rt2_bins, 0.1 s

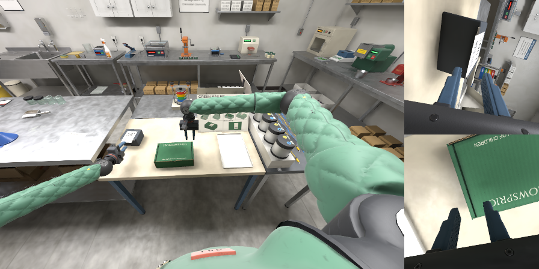R 747 -114 156, -13 3 -99, 27 96 0, 34. L 860 315 90, 92 -31 -23, 22 -7 97, 30. Base. Camera 145 -19 769, 69 -20 -69, -27 -96 0

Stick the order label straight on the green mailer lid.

0 128 128 128 128 128 128 175 128 128 128 128 128 128 186 128 128 128
